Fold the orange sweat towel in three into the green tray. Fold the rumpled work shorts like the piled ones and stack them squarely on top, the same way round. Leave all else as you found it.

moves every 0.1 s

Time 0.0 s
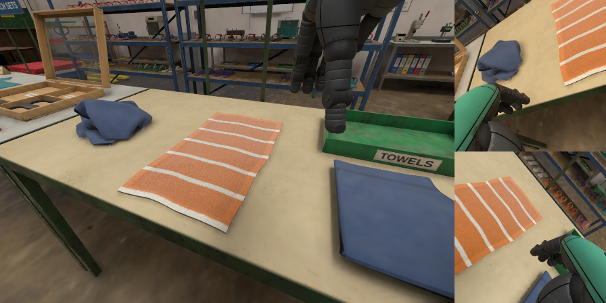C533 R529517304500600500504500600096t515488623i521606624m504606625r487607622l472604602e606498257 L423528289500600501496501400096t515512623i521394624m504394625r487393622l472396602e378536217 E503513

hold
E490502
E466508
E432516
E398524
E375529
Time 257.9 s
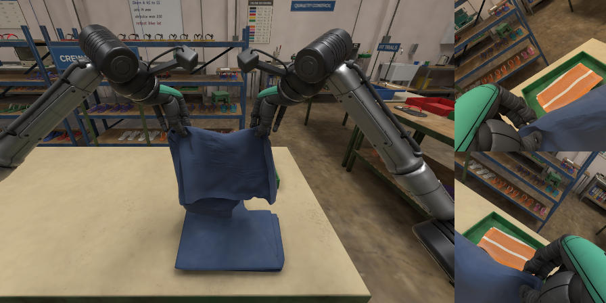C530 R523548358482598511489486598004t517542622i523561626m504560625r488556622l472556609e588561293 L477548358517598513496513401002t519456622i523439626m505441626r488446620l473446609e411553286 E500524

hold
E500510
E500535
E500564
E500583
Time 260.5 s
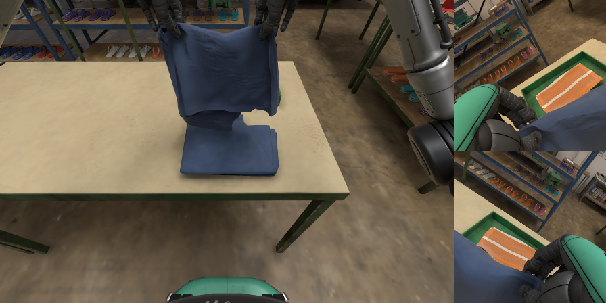C551 R523540362481598511489486598004t517542622i523561626m504560625r488556622l472556609e588553296 L477540361517598513496513401002t519456622i523439626m505441626r488446620l473446609e411545289 E500546

hold
hold
hold
R500499502 L500499502
R501500506501500500500 L501499506501500500500
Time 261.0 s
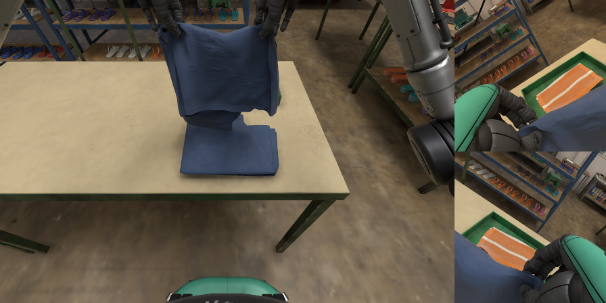C551 R523540363481598511489486598004t517542622i523561626m504560625r488556622l472556609e588553296 L477540362517598513496514401002t519456622i523439626m505441626r488446620l473446609e411545290 E500546

R501500511502500500500 L501499511502500500500
R501500515503500500500 L502500515503500500500
R502499520505500501500 L503500519504500499500
R503500524505500501500 L503500524505500499500
R503501528506500500500 L503500528506500499500
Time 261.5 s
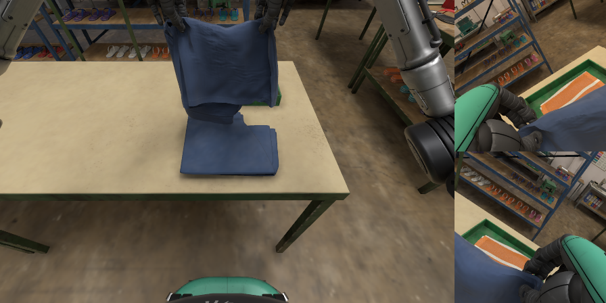C551 R524540372481597517489480597004t517542622i523561626m504560625r488556622l472556609e587553297 L478541372518597518496519402002t519456622i523438626m505440626r488446620l473446609e414545291 E500546

R502502530507500500500 L504501531507500500500
R503503532508500501500 L503502532508499500500
R503505531507500501500 L503504531508499499500
R503508530507500501500i497481493 L503508530508500499500
R502512528508500501500r500498500 L503512529508500499500
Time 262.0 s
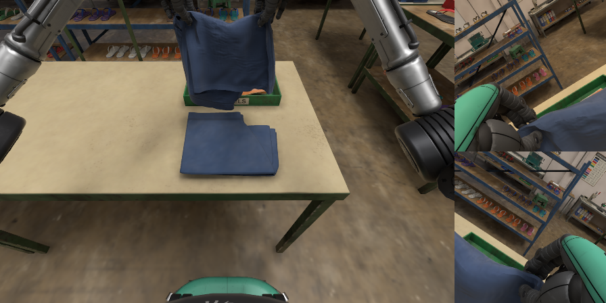C551 R525543389480594528489469594003t517542622i521561626m504560625r488556622l472556609e584553298 L479543388518594530496531405001t519456622i523438626m505440626r488446620l473446609e419547294 E500546

R502516526507500501500 L502515526507500500500
R502517522506500500500m501490496 L502516522506500499500
R502515517505500500500 L501515517505500499500
R501513513505501501500 L501512513505500499500
R500509509t503524488r500498499 L501508509e501502500
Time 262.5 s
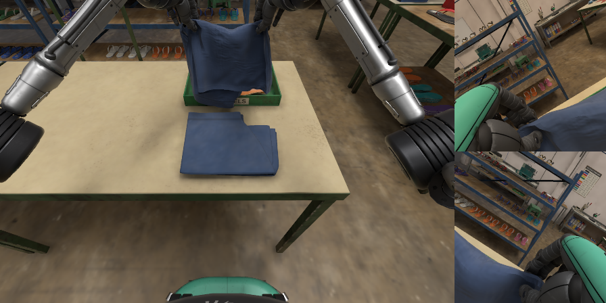C551 R526551399479590537490460591003t516542622i520561626m504560625r487555622l472556609e582557297 L480551398519590538496540408001t519456622i523438626m505440626r488446620l473446609e423550294 E500546

R500505505502500500500 L501505506502500500500
R501502502i500480492
R501500500501500500500 L500500500
Ri499480492 L500499499501499500500
R500499499l500499500
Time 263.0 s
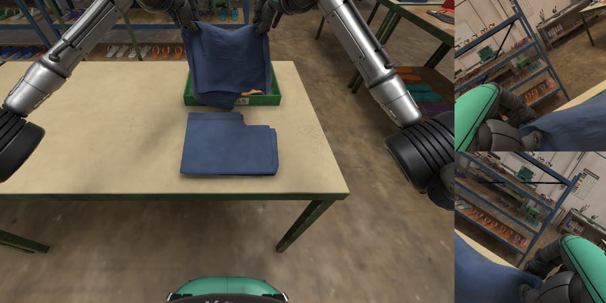C551 R526552400479590538490459591003t517542622i522561626m505560625r487555622l472556609e582557297 L480552399518590540497541409001t519456622i523438626m505440626r488446620l473446609e423551295 E500546

L500499499
hold
hold
hold
L499498499
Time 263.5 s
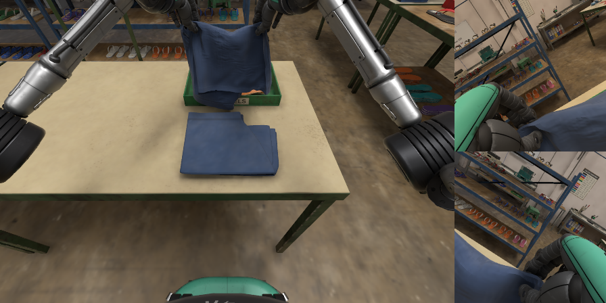C551 R526552400479590538490459591003t517542622i522561626m505560625r487555622l472555609e582557297 L480552399518590540497541409001t519456622i523438626m505440626r488446620l473446609e423551294 E500546

hold
hold
hold
hold
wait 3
R500500499 L500501498
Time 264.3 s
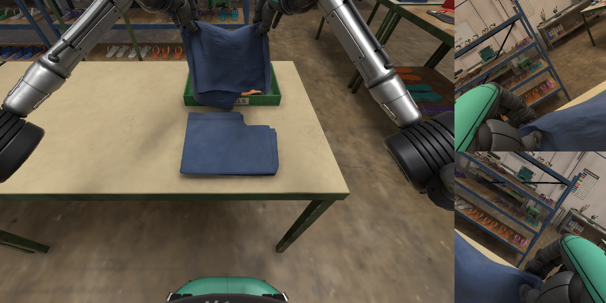C551 R526552400479590538490459591003t517542622i522561626m505560625r487555622l472555609e582557297 L479552399518590540497541409001t519456622i523438626m505440626r488446620l473446609e423551294 E500546

R500502497 L500503497
R500505496 L500505496
R500507494501500500500 L501507494501501500500
R499507492 L501508491
R499507488 L500508488
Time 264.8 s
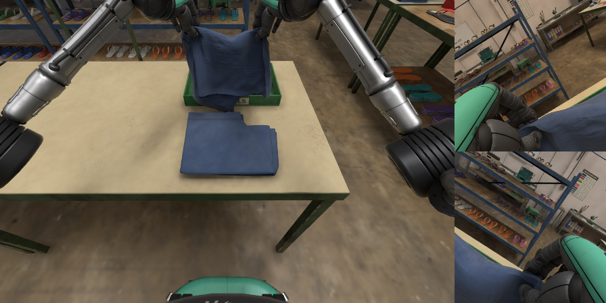C551 R526555398479590539490458590003t517542622i522561626m505560625r487555622l472555609e584560295 L480555397518590540496542409001t519456622i523438626m505440626r488446620l473446609e421553293 E500546

R499507485501500500500 L499507485501500499500
R501507482e514510490 L500507482
R501508481501500500500e514510489 L500509481501500500500
R500510481501500501500e513511488 L500510481501500500500
R499513484 L500513485501500500500
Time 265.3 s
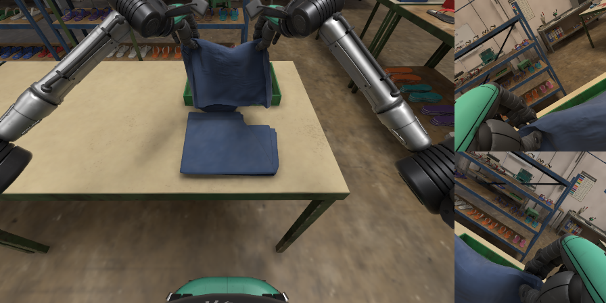C551 R526559390478589540490457590003t517542622i522561626m505560625r487555622l472555609e589565290 L480559389518589542497543410001t519456622i523438626m505440626r488446620l473446609e415558288 E500546

R500517488501499500500 L500517488501500500500
R500520490501499500500 L500520490501500500500
R501521491501500500500 L500521491501500500500
R500519489 L500519489501500500500
R500517487501500500500 L500517487
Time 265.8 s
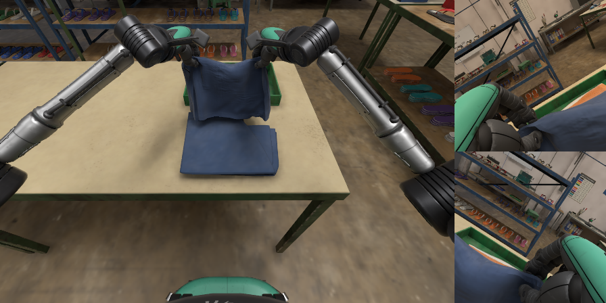C551 R526569384478588542490455589003t517542622i522561626m505560625r487555622l472555609e593571285 L480569384518588544497545411001t519456622i523438626m505440626r488446620l473446609e412563283 E500546

R500516485502500500500 L500515485501500500500e490507489
R500514483 L500514483502500499500e490506488
R500513482501500500500 L500514482
R500513482501500500500 L500514481501500500500m500511495
R499514481501500500500 L500514482501500500500
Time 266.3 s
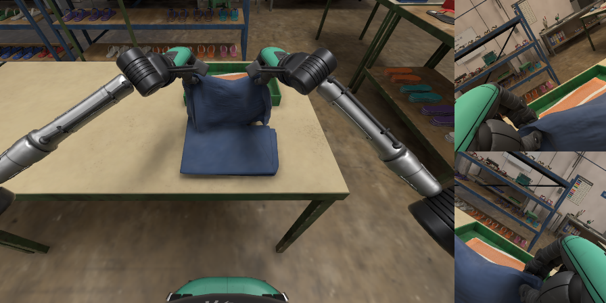C551 R526577377478587544490453588003t517543622i522561626m505560625r487555622l472555609e597577278 L480577376519587546497547412001t519456622i523438626m504440626r488446620l473446609e408567277 E500546

R500514482502500500500 L499514482502500500500
R500514483502500500500 L499514483
R500515483502500501500 L500514483502500500500
R500515483502500501500 L500515484502500500500
R500515483502500500500 L500515483502500500500
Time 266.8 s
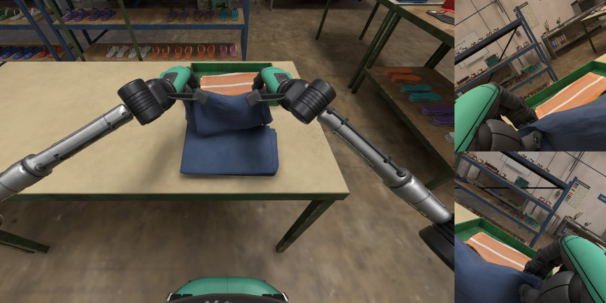C551 R527584368477585547490450586003t517543622i522561626m505560626r487555622l472555609e601582269 L480584367519585549497550414001t519456622i523438626m504440626r488446620l473446609e404571270 E500546

R500515484502499500500 L500515484502500500500
R500515484502500500500 L500515484502500500500
R500515484502500500500e507505484 L500515484502500499500
R499515483502500500500 L499515483502500499500
R500515483502500500500 L499515483502500500500e494503487
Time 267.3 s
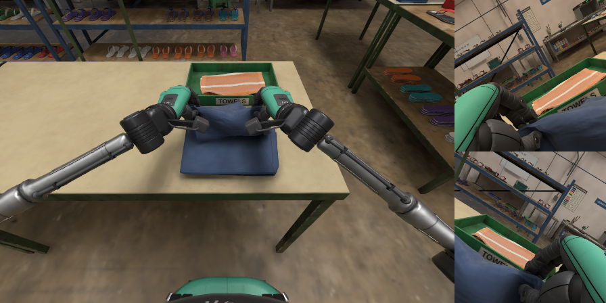C551 R527592360477584550490447584003t517543622i522562626m505560626r487555622l472555609e604585261 L480592359519583552497553415001t519456622i523438626m504440626r488446620l473446609e401575263 E500546

R500515482502500501500 L500515483502500500500
R500514483502500501500 L500514483502500500500
R500514483502500500500 L500514483502500500500
R500514483503500500500 L500513483503500500500
R500514482503500500500 L500514483503500500500
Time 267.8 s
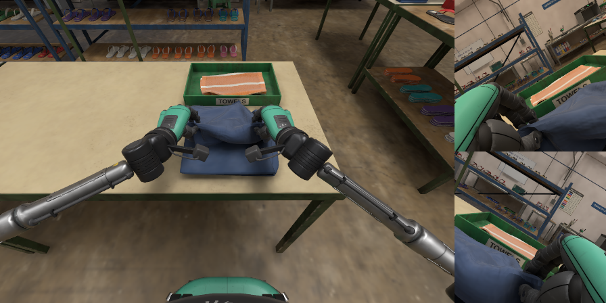C551 R527599351477581553491443582003t517543622i522562626m505560626r487555622l472555609e605588251 L480599351519581555497557418001t519456622i523438626m504440626r488446620l473446609e399577256 E500546

R500513482503500500500 L500513482502500499500
R500512483502500500500 L500512483502499499500
R500511485502500500500 L500510485502500500500
R500510487 L500509487502500500500
R500507489502500500500 L499508490502500500500
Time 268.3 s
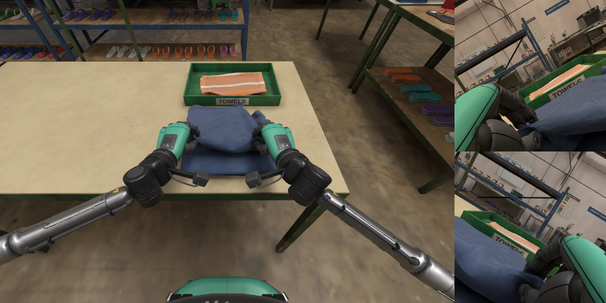C551 R527605344477579557491440580003t517543622i522562626m505560626r487555622l472555609e606590242 L480605343519579558497560420001t519456621i523438626m504440626r488446620l473446609e398579249 E500546

R499506491 L500506491
R500504493e502500494 L500504493501500500500
R500503495501500501500e502499497 L500503495e498499499
Re502499498
R500501499500500500500
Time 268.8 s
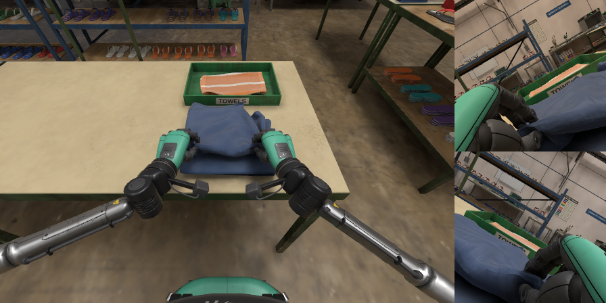C551 R527607340476578558491439578003t517543622i522562626m505560626r487555622l472555609e607590239 L480607340519578560497561421001t519456621i523438626m504440626r487446620l473446609e397580247 E500546

hold
hold
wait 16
R500500498 L500501498
R500501496501500500500 L500502496501500500500
R500503493 L500503493
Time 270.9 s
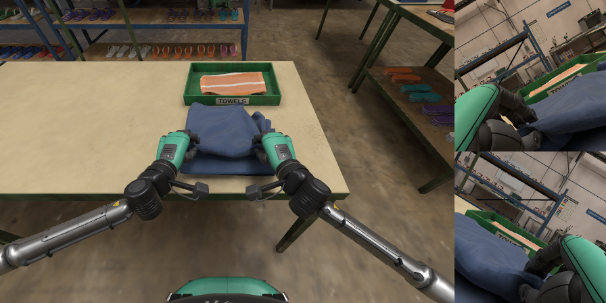C551 R527607340476578558491438578003t517543622i522562626m505560626r487555622l472555609e607590238 L480608339519578560497562421001t519456621i523438626m504440626r487446620l473446609e397580246 E500546

R499504491501500500500 L500504491501499500500
R499505489502500500500 L499505489502499500500
R499506488 L499506488
R499507487502500501500 L499507487502500500500
R499506487502500501500 L499507487502500500500
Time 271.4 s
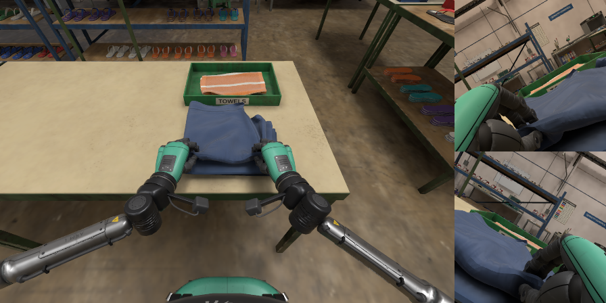C551 R527610334476576560491436576003t517543622i522562626m505560626r487555622l472555609e606591232 L480611333519576562497564423001t519456621i523438626m504440626r487446620l473446609e397580242 E500546

R499506488502500500500 L499507488502500500500
R499505490502500500500 L499505490502499500500
R500505492 L500504492502499500500
R500504495501500500500 L500503495
R500502497
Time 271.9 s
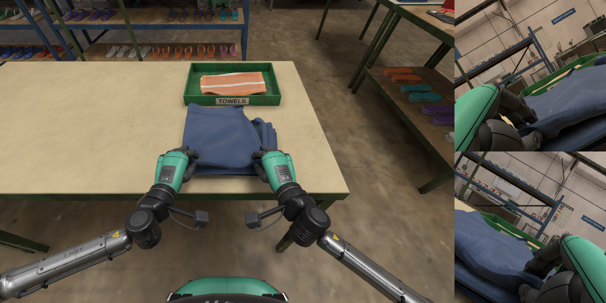C551 R526612331476574563491434575004t517543622i522562626m505560626r487555622l472555609e606592227 L480613330519574565498566425001t519456622i523438626m504440626r487446621l473446609e397581239 E500546

hold
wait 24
R500500498 L500500498
R500500497 L500499497
R500499496 L500499495
R500498495 L500498494
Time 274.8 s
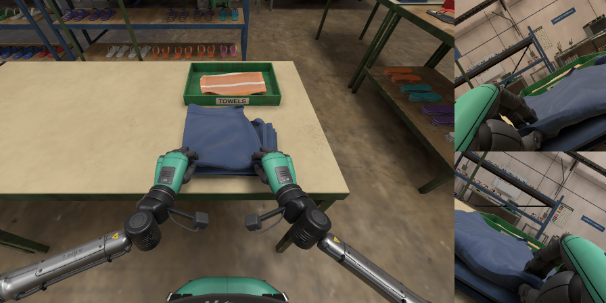C551 R526612330476574563491434575003t517543622i522562626m505560626r487555622l472555609e606591225 L480613329518574564498566425001t519456622i523438626m504440626r487446621l473446609e396581238 E500546

R501498495 L501498495
R501498496 L501498496
hold
hold
R500500499
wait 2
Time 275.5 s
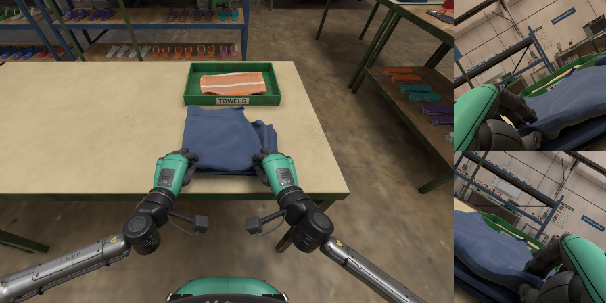C551 R527612328476574562491434575003t517543622i522562626m505560626r487555622l472555609e606591225 L480612327518574564498566425001t519456622i523438626m504440626r487446620l473446609e396581238 E500546

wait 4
Rt501517492i499484494m500492496r500500499l500502500 Lt499484493i497516494m500508496r500499500l499498500
R500499500t499502499i499493497m500497498r500504500l500506500 L500499499t497499499i498507497m500503498r500495501l499494500
Rt498491502i499500499m500501499r500507500 Lt497511502i499501499m500498499r500492501l499491500
Rt498489503i499501500m500502500r501506500l500506500 Lt497513502i500499499r500493501l501493500
Rt498490502i500502500l500505500 Lt497511502i500497500m501497499l501495500
Rt499492501i500502500m499502500r500502500l500505500 Lt498509502m500498500r500498500l500497500
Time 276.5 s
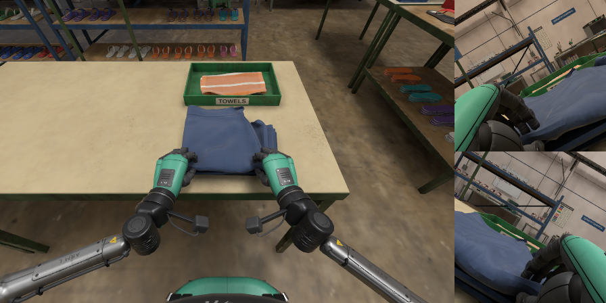C551 R527611328476574562491434575014t515533624i521562626m504562625r488562622l472562609e606591225 L480612327518574564498566425013t516467624i521439625m504438625r487438622l472437609e396581238 E500546

R500499500t500495500i500503500m500503500r500504500l500505500 Li500496500m500497500r500497500l500496500
Rt500498500r500503500 L500499500t500501500
hold
Ri500502500m500502500r500502500l500502500 Lt501500499m500498500r500498500l500498500
R500499500t500498500i500503500m500503500r500503500l500503500 L500499500t501503499i500497500m500496500r500497500l500496500
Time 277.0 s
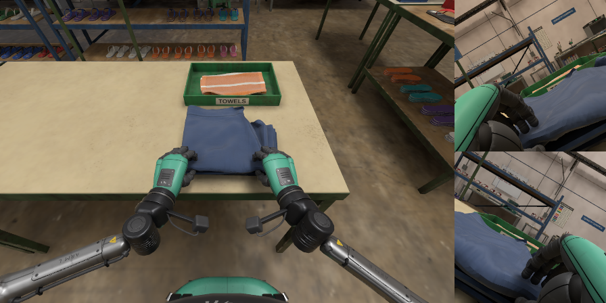C551 R527611328476574562491434575024t515527625i521566626m504566625r488567622l472568609e607591225 L480612327518574564498566425023t515472624i521434625m504434625r487434622l473432609e396580238 E500546

Ri500503500 Lt500503500m500497500r500497500l500497500
L500499500t500502500
L500499500
hold
R500499500t501499500i500501500m500501500r500501500l500501500 Lt500503500i500497500m500497500r500497500l500497500
Rt501497500i500503500m500503500r500503500l500504500 L500499500
hold
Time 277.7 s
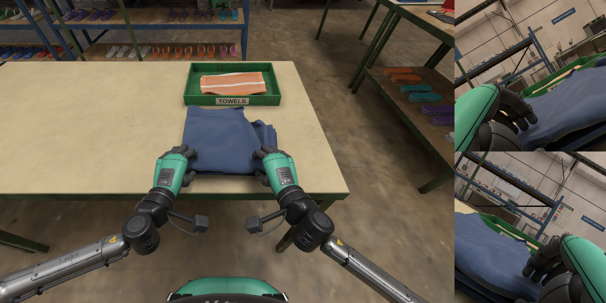C551 R527611328476574562491434575030t515524625i521569626m504569626r488570622l472572609e607591225 L480611327518574564498566425032t515477624i521429625m504430625r487429622l473427609e396580238 E500546

R500499500t500498500l500502500 Ll500499500
hold
hold
Rt500499500i500501500m500501500r500501500l500501500 L500499500t500503500i500497500m500497500r500497500l500497500
Rt500497500i500503500m500503500r500503500l500503500
R500499499t500499500i500501500m500501500r500501500l500501500 L500499499
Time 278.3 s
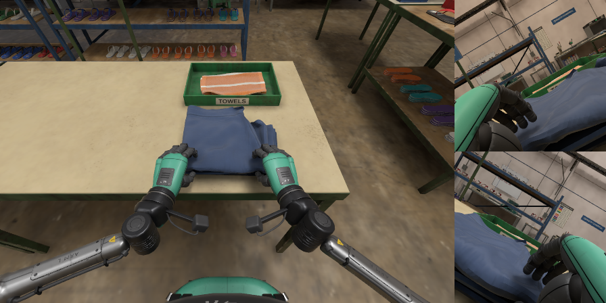C551 R527611328476574562491434575037t515521625i521573626m504573626r488573622l472576609e607591225 L480611327518574565498566425038t515480624i521426625m504426625r487426622l472424609e396580238 E500546

Rt500494500i500505500m500505500r500505500l500505500 L500499499t500504500i500496500m500496500r500496500l500496500
R500498498t500499500i500501500m500501500r500501500l500501500 L500498498t500503500i500498500m500498500r500498500l500497500
R500498498t500494500i500506500m500506500r500506500l500506500 L500498498t500505500i500496500m500495500r500495500l500495500
R500497497t500499500i500501500m500501500r500501500l500501500 L500497497t500502500i500498500m500498500r500498500l500498500
R500496495t500494500i500505500m500506500r500506500l500505500 L499496496t500505500i500496500m500495500r500495500l500496500
